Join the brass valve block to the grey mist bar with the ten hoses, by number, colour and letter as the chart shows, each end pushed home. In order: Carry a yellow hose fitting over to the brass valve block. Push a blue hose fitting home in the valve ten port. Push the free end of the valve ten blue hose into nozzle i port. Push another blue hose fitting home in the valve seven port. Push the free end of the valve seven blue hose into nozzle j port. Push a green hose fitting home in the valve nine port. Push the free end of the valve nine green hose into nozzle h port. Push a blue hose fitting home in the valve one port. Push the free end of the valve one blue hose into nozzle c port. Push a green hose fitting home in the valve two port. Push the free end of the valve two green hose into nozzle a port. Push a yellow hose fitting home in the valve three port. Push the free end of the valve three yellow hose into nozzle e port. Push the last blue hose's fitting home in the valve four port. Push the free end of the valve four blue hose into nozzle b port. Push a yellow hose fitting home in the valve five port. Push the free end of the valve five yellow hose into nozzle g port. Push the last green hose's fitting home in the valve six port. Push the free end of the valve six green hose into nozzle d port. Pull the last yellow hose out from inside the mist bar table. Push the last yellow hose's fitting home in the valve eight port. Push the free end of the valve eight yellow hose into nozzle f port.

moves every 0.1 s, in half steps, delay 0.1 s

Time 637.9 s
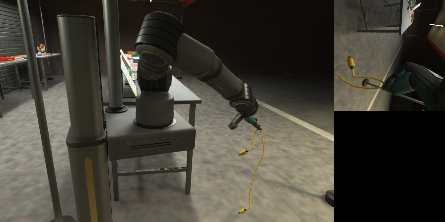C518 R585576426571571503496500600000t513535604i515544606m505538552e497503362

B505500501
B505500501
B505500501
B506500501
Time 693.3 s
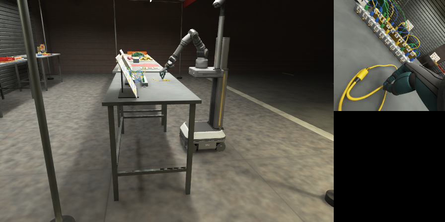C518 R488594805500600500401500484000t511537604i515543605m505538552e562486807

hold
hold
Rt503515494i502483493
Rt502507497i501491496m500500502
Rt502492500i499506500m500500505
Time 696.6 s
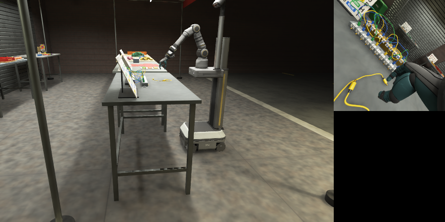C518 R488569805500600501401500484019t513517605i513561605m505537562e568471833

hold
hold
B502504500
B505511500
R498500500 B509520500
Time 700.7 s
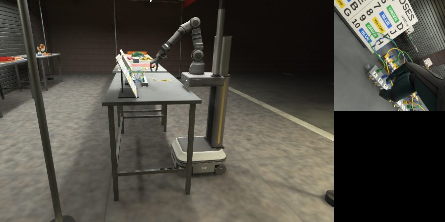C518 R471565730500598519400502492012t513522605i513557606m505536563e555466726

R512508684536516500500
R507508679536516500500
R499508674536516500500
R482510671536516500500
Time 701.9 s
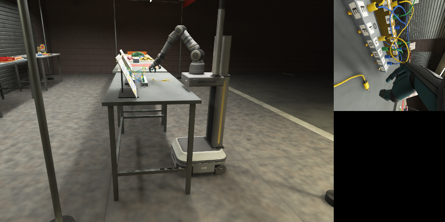C518 R463580805511578562401502515013t513521604i513557606m505536563e528481745

R494544523
R496524512
hold
hold
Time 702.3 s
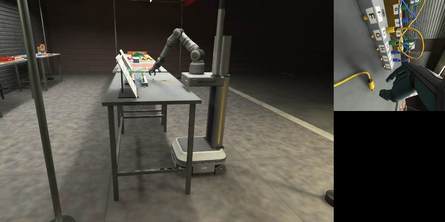C518 R462587810510576564401500515013t513521604i513557606m505536563e524487752

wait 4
R498500498
hold
hold
hold
R502510498
R503522496498502500500
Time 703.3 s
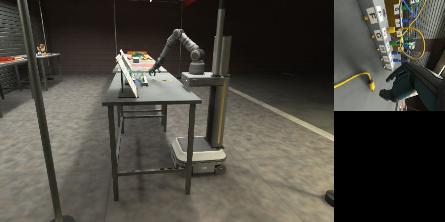C518 R462587810510576564401500515013t513521604i513557606m505536563e524487753

R505534495
R503542494
R503540496
R502536500
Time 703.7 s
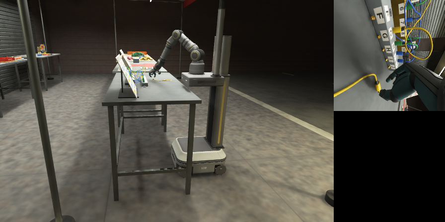C518 R462592809510577563401500516013t513521604i513557606m505536563e523490754

R502528502
R502522502
hold
hold
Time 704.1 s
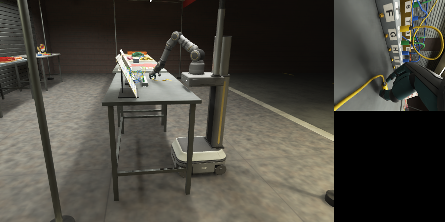C518 R463597809510577563401500516013t513521604i513557606m505536563e521493756

hold
Ri499500499
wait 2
R500502502t500503500i500497500
Rt500505500i500496500
hold
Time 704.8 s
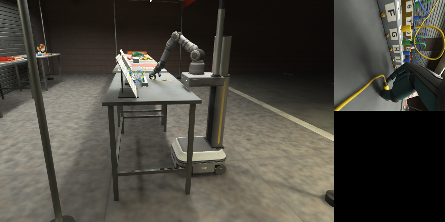C518 R463597809510577563401500516012t512522604i512557605m505537563e521493757

Rt501505500i501495500
R500500502t501504500
Rt501504500i501495500
R500498502t500504500i500494500
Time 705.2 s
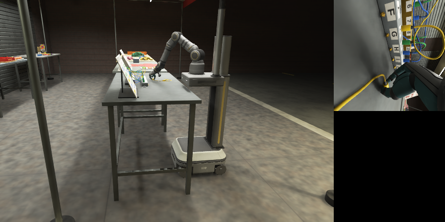C518 R463597809510577563401500516005t512528605i513553606m505537563e521493757

R500494500t500501500i500498500
R500484500t501506498i501493498m500500499
R500472500t501512496i502489496m500500497
R498462500t501508497i501493497
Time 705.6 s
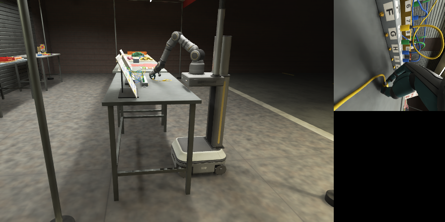C518 R463596810510577563401500516003t513528605i513551606m505537562e521493757

R498458500m500500497
R498468500m500500497
R500480500500502500500
hold
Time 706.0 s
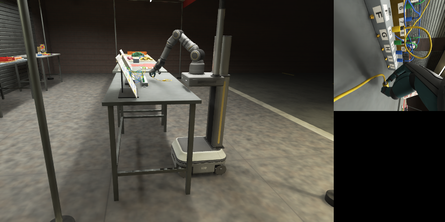C518 R463591809510577563401500516002t513529604i513551605m505537558e523489755

Rt500506498m500500497
hold
hold
Rt501507498m500500498
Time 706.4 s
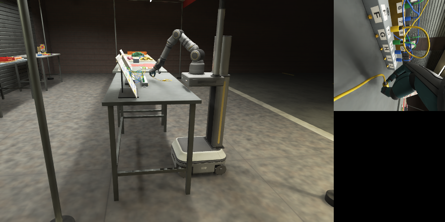C518 R463590810511577563401500516003t513529604i513551605m506537556e523489754

hold
hold
hold
R498498500
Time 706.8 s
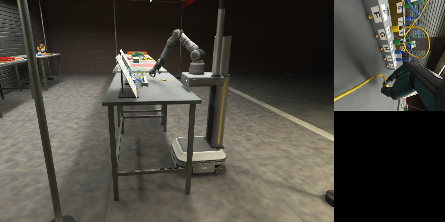C518 R463590810511577563401500516003t513529604i513551605m506537554e523489754

R496488499t500508498i501492498m500501499
R494470497498500502500t500509498
R487426494495506507500e518462462
R479388491488514514500t501509497e529444442
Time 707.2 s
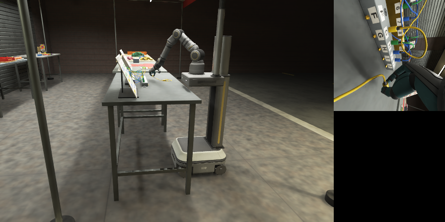C518 R462588809510577563401500517003t512529604i513551605m506538553e524488753

R476368486480524525500e535440432
R476370482470532536500t501508497
R477384476465538541500
R480396471463542545500
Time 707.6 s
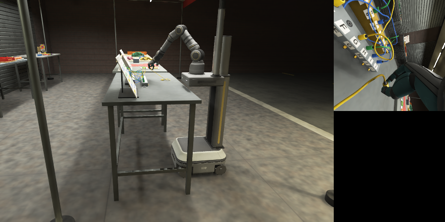C518 R459569807507585553405490529003t512529604i513551605m506538553e529480745

R480412457462544547500
R483428443462544547500
R476452432462544547500
R469474426460544547500
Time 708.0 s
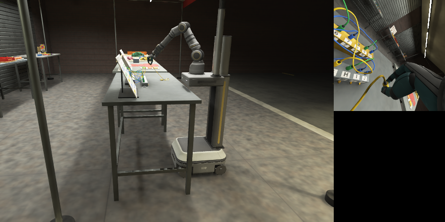C518 R456556800495594535418476553003t512529604i513551605m506538553e534474737

R450492434460544547500
R433498449460544547500
R418500467463544545500t502510497i502489496
R410502482463544545500t501512496i502487495
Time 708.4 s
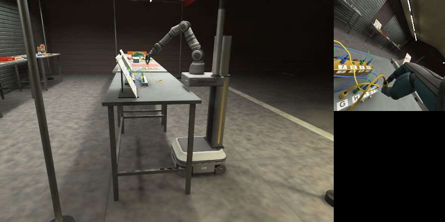C518 R448554790478596517440472575003t512529604i513551605m506538553e535473735

R406502494462544547500t502514495i503486494
R403502499462544547500t502516494i503484494
R404504503462542547500t502518493i503483493
R404508505462542547500t502519493i502482493
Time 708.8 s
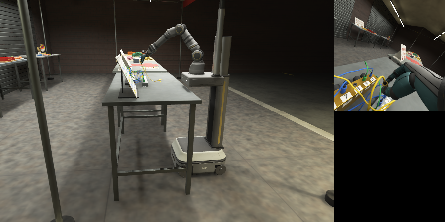C518 R433555788458591506466478591002t513529604i514550605m506538553e527478736

R404516505464544547500
R405526501464544547500t503519493
R414556495465542545500
R427582491467538542500
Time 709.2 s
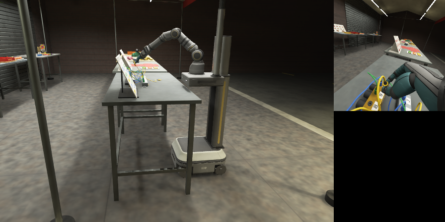C518 R418557788438579501492492599001t512530604i513551605m506538553e518487737

R451596492475528533500
R471590493
R488568496494508511500
R496548499t503515494i503484493
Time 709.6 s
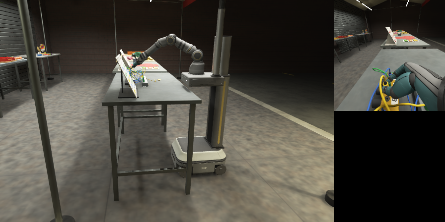C518 R410569787427568501506505600001t512530604i513551605m506538553e508499735

Rt502509497i502490496m500500499
R500514500t502507498i502492497
Ri501492498
hold
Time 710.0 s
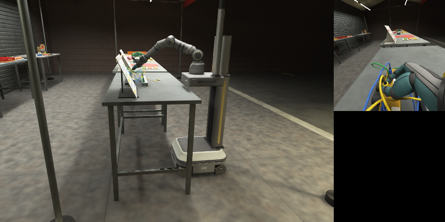C518 R409574787425567502507506600002t513529604i514551605m506538552e506503733

hold
hold
R502506502502500500500
R501510504504500501500e491514476
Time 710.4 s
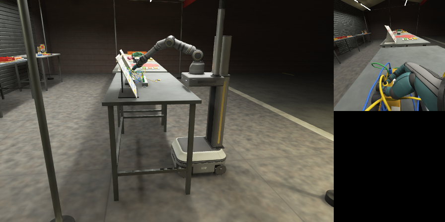C518 R409575786425567502507506600003t513529604i513551605m506538552e506504733

R503514505e487522466
R501512504504500501500e488524458
R500510502504500503500e489522468
R500510500e491518476
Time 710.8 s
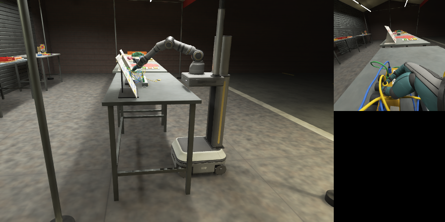C518 R410577787425566503507504600003t513529604i513551605m506538552e504506729

R500510500e494514485
R500510500t501509497i502490497e496512489
R500508500e495510493
Re497506495
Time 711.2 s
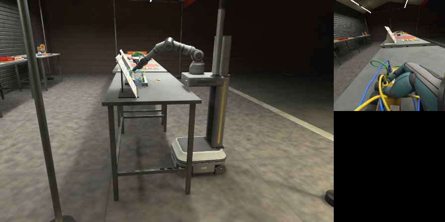C518 R410578787425566503507503600003t513529604i513551605m506538552e503509726

Rt500511497i501488496m500500501
Rt500513496i501486495
Rt501515495i502485494
Rt501517493i503483493
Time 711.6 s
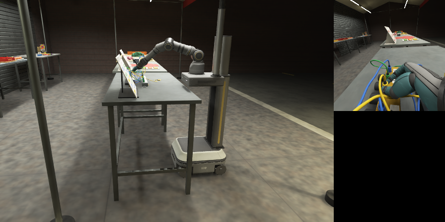C518 R410578787425565504507503600002t513529604i513551605m506538553e503509725

Rt502520492i504480492
R500506500
R500508500
R500512498
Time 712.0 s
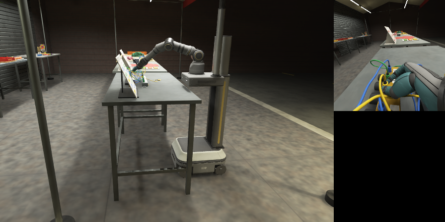C518 R410579787424565504507503600001t514530604i513550605m506538553e503509725

R498514498
hold
hold
hold
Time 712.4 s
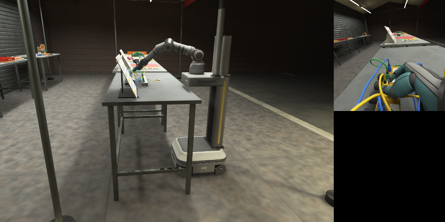C518 R410579787424565504507503600001t514530604i513550605m506538553e503511724

R500504500
R500500500t500514495i503486494m500500502
R500498500500500498500t499502498i501496498m500500504e501500496
R500496500505500497500t498495500i499503500m500499508e499502492
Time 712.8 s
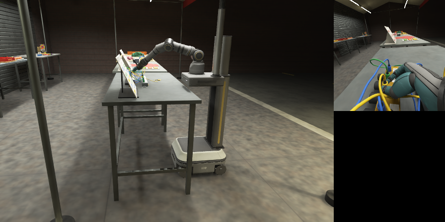C518 R410579787424565504507503600001t514530604i514550605m506538553e503510724

R498490498513500494500t498494500i498504500m500500505e498506486
R499484496522502489500t499494500i499504500m499501503e495512477
R497480495528502488500t499495501m499500502e497518467
R497480493528502486500i500501500m500500502e497520465
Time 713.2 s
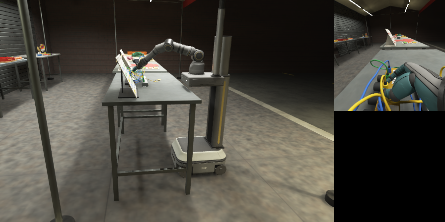C518 R410578787427568508508496600010t513524604i513555605m505538560e503511723

R497484495522500489500
R498490498513500494500m500500501
Rm500499501
R500498500t501500500
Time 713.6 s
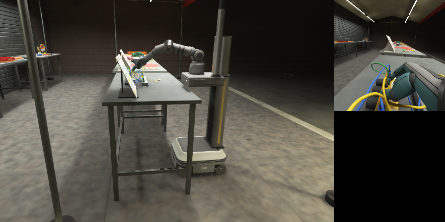C518 R409576787430570516507485599012t512522605i513555605m505537562e502513718

hold
Rt501501499
Rt500504499i500498500
R502500502t500506500i500496500
Rt500504500i500495500
R503500505t500503500i500495500
